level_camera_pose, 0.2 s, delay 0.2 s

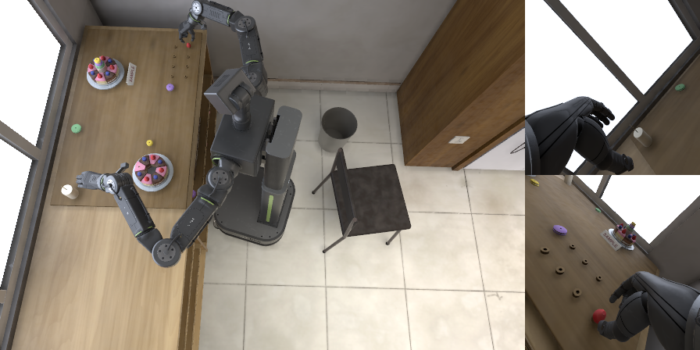R -343 1568 1277, 2 100 -8, -97 0 -23, 19, tips 12 17 104, 13 62 105, 5 37 62, -8 34 55, -18 33 50. L -612 1362 454, -36 93 9, 90 37 -22, 60, tips 13 -3 105, 17 -76 105, 4 -75 105, -10 -76 102, -23 -77 91. Base. Camera 2434, 2 94 33, 100 -2 0
R414892569502600492403500477019t500500500i500500500m500500500r500500500l500500500 L347841363464593509590537478060t500500500i500500500m500500500r500500500l500500500 B500500500

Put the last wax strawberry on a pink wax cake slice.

hold
